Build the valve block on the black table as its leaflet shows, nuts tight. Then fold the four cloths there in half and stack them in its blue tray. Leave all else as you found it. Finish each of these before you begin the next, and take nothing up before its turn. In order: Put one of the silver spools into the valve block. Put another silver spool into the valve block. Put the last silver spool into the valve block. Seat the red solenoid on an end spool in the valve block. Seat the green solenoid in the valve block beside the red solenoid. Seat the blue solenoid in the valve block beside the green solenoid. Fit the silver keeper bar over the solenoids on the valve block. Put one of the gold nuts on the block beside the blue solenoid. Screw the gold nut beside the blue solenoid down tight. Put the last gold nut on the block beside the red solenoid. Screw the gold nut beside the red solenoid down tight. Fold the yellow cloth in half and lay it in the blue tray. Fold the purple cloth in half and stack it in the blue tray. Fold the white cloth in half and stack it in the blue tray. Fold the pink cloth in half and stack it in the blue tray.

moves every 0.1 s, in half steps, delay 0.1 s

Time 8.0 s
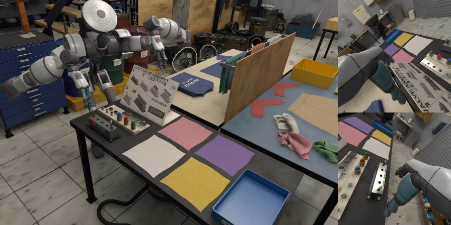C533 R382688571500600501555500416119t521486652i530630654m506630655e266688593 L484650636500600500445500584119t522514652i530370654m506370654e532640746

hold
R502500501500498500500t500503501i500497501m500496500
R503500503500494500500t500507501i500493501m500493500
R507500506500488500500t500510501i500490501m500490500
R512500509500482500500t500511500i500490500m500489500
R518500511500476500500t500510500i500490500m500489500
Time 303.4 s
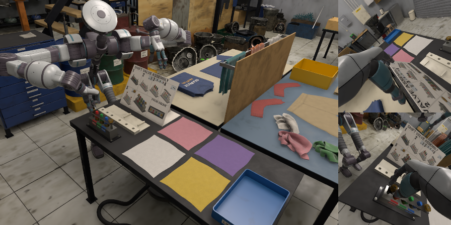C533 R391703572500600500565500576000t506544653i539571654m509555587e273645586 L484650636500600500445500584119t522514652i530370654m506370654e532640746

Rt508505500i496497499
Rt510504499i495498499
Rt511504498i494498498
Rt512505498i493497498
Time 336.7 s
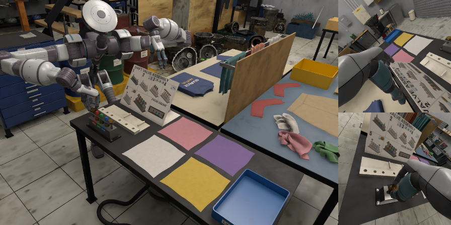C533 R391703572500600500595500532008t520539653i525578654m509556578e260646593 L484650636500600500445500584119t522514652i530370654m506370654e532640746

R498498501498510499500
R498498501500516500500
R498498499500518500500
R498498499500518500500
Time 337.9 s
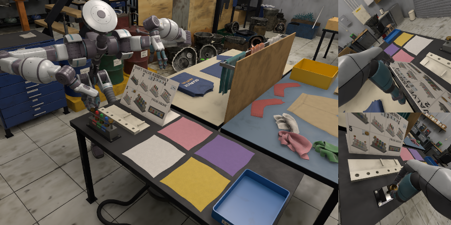C533 R391703572500600500600500503008t521538653i525579655m509556578e256646596 L484650636500600500445500584119t522514652i530370654m506370654e532640746

R498500499500508500500
R498500501500508500500
R498498501500508500500
R498498501500510500500
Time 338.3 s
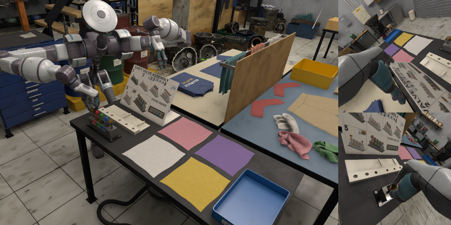C533 R391703572501600500600499498008t523539653i524579655m509556578e255646597 L484650636500600500445500584119t522514652i530370654m506370654e532640746

R498500501500514500500
R498498501500514500500
hold
hold
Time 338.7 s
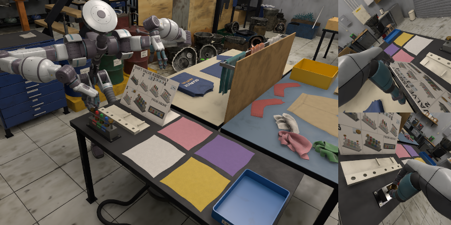C533 R391703572501600500600499491008t524539653i524579655m509556578e254646597 L484650636500600500445500584119t522514652i530370654m506370654e532640746

hold
Rt504511497i501488497
Rt499500500i500499500
Rt500499500i500501500
hold
Rt501499500i500500499
Rt501499500
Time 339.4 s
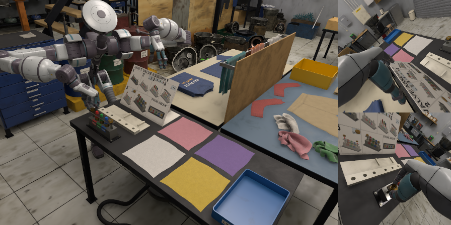C533 R391703572501600500600499490011t523537653i524582655m509556578e254646597 L484650636500600500445500584119t522514652i530370654m506370654e532640746

Rt501495500i500504500m500500501
Rt500492500i499507500m500499507
Rt498493500
Ri499502499m500500507
Ri499499500m500500507
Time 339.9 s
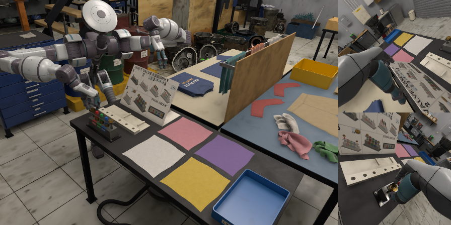C533 R391703572501600500600499490021t523530653i523588655m509555584e254646597 L483650636500600500445500584119t522514652i530370654m506370654e532640746

Rt499499500m500500507
Ri500499500m500499504
Rm500500502
Rm500500501
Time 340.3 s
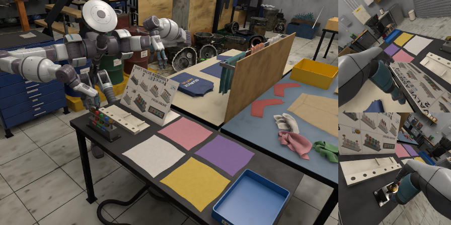C533 R391703572501600500600499490022t521529653i522587655m509554592e254646597 L484650636500600500445500584119t522514652i530370654m506370654e532640746

Rm500500501
Rm500500501
hold
hold
R500502500
R500504500
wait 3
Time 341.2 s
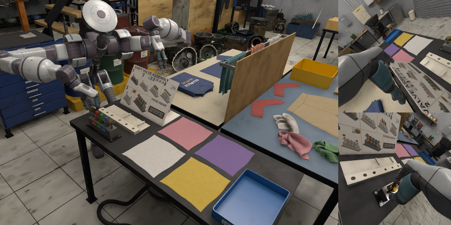C533 R391703572501600500600499490022t521529653i522587655m509554593e254646597 L484650636500600500445500584119t522514652i530370654m506370654e532640746

R500500500499496502500
R500500500499492502500
R502500501500484500500
R500500500500476500500e510494494
R500500500500470500500
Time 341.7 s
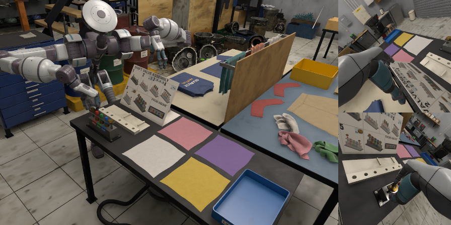C533 R391703572500600500600500496022t521529653i522588655m509554593e254646597 L484650636500600500445500584119t522514652i530370654m506370654e532640746

R501500498500466500500
R502500501502466501500
R502500501502464501500
R502500501500464500500
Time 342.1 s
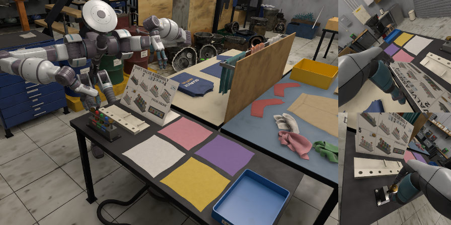C533 R391703572500600500598500518022t521529653i522588655m509554593e257646595 L484650636500600500445500584119t522514652i530370654m506370654e532640746

R501500498500464500500
R501500498499464502500e529490483
R502500501501464502500
R502500501501466502500
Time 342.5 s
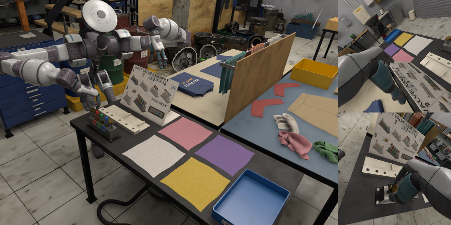C533 R391703572501600500590500543022t521529653i522588655m509554593e262646592 L483650636500600500445500584119t522514652i530370654m506370654e532640746

R500500500502466501500
R501500498500464500500
R501500498499464502500
R502500501499464502500
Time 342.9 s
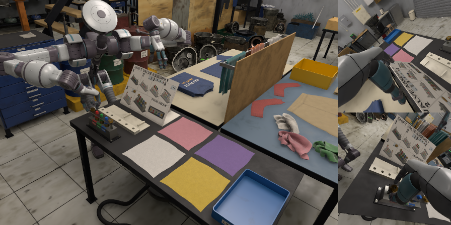C533 R391703572501600500577499564022t521529653i522588655m509554593e268646588 L484650636500600500445500584119t522514652i530370654m506370654e532640746

R502502501499464502500e535494485
R502500501499464502500
R500500500499464502500
R500500500501464502500
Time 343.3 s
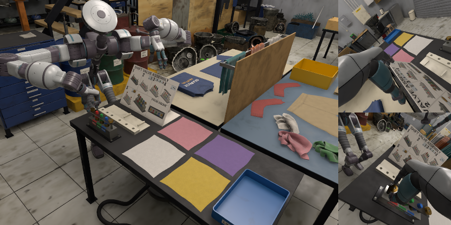C533 R391703572500600499558500581022t521529653i522588655m509554593e275645585 L484650636500600500445500584119t522514652i530370654m506370654e532640746

R500500500501466502500e535496485
R502500501499466502500
R502500501499464502500
R502500501499464502500e539494486
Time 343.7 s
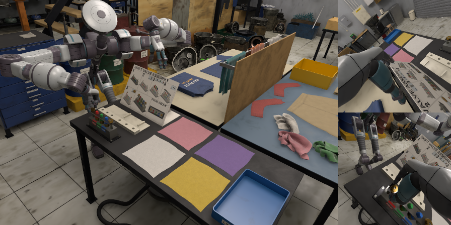C533 R391703573500600500540500592022t521529653i522588655m509554593e282645582 L484650636500600500445500584119t522514652i530370654m506370654e532640746

R502502499499464502500
R502500501500468500500
R500500500500472500500
R500500500499480502500
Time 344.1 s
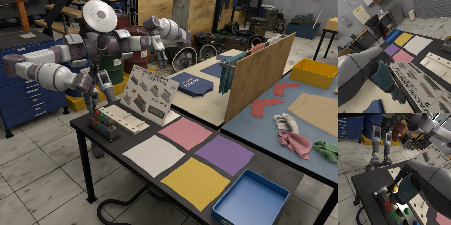C533 R391703573500600500513500599022t521529653i522588655m509554593e288645579 L484650636500600500445500584119t522514652i530370654m506370654e532640746

R500500500499488502500
hold
R500500500500498500500
hold
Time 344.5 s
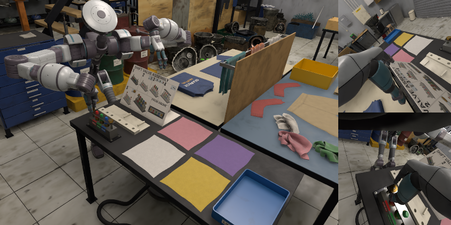C533 R391703573500600500503500600022t521529653i522588655m509554593e291645579 L484650636500600500445500584119t522514652i530370654m506370654e532640746

hold
Rt500501500i500499500
Rt500504500i500496500
hold
Rt500504500i501496500
Rt500503500i501496500
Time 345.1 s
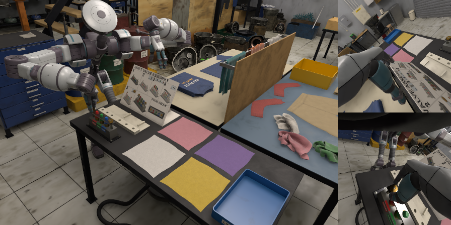C533 R391703573500600500502500600017t522532653i523584655m509554593e291645579 L484650636500600500445500584119t522514652i530370654m506370654e532640746

Rt500503500i501496500
Rt500503500i500496500
Rt500503500i500496500
Rt499500500i500496500
Rt500503499i500496499
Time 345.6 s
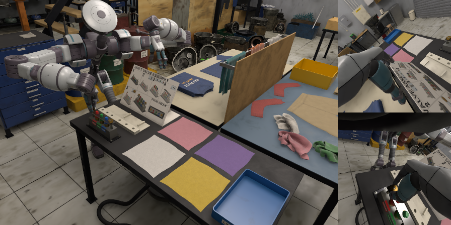C533 R391703573500600500502500600011t522535653i523580655m509554593e291645579 L484650636500600500445500584119t522514652i530370654m506370654e532640746

Rt501513496i502488496m500500497
Rt502522494i503480493m500499496
Rt502523493i504478492
Rt502523493m500500496
Ri504478492m500500496
Rm500500496
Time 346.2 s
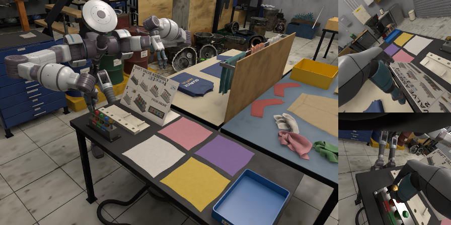C533 R391703573500600500502500600008t521538653i524578654m509553588e291645579 L484650636500600500445500584119t522514652i530370654m506370654e532640746

Rm500500496
hold
R500500500500506500500m500500496e498492501
R500500500500514500500
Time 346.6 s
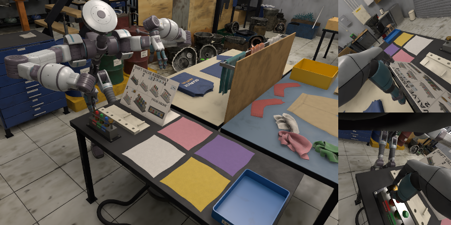C533 R391703573500600500502500600008t521538653i524578654m509554583e291645579 L484650636500600500445500584119t522514652i530370654m506370654e532640746

R500500500500522500500t503523493m500501497
R500500500500526500500
R501500498500526500500
R501500498500526500500m500501499
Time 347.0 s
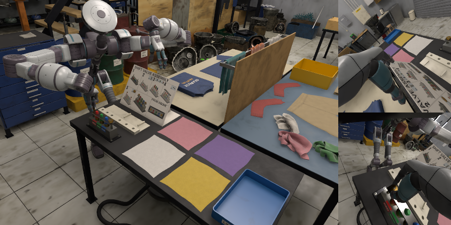C533 R391703573499600500515500599008t519538653i525577654m509555580e288644580 L483650636500600500445500584119t522514652i530370654m506370654e532640746

R500500500500526500500
R502500501499526498500t507523493e473498509
R502500499499524498500
R502500499501518498500t510523493i502479493
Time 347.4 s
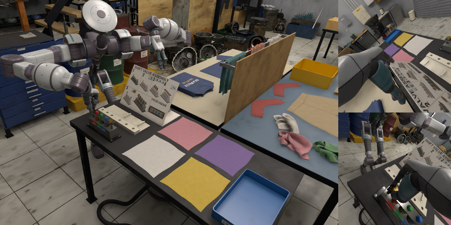C533 R391703573499600500532500595008t517538652i525577654m509556579e284645581 L483650636500600500445500584119t522514652i530370654m506370654e532640746

R502500499500512500500
R502500499500510500500t512523493
R502500499500510500500
R502500499499510498500
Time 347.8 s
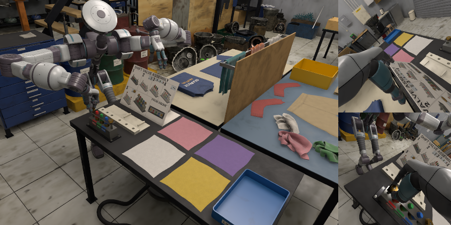C533 R391703573499600500541500591008t516538652i525577654m509556579e281645582 L483650636500600500445500584119t522514652i530370654m506370654e532640746

R502500499499510498500t513524493
R502500499498510499500
R502500499500510500500
R502500499500510500500
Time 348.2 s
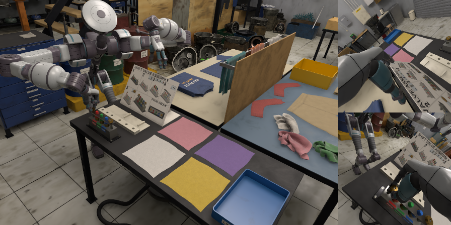C533 R391703573499600500546500589009t518537653i525577654m509556579e279645583 L483650636500600500445500584119t522514652i530370654m506370654e532640746

R501500498500510500500
R501500498500510500500
R501500498500514500500t513524492e486496505
R501500498499520498500
